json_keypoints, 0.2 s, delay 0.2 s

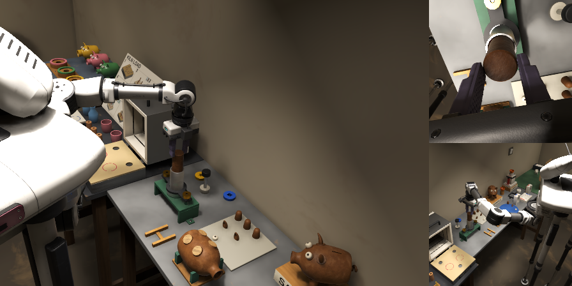R 733 -3 239, 3 9 -100, 93 -38 0, 38. Base. Camera -212 -686 1012, 73 42 -53, 54 -83 8
{"arm": {"points": [728.4, -13.8, 358.1, 705.7, 8.0, 238.7, 759.3, -13.9, 238.5]}, "base": [0.0, 0.0, 0.000]}

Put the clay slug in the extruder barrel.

{"arm": {"points": [728.3, -14.4, 315.4, 707.0, 6.9, 196.1, 757.7, -13.8, 195.9]}}
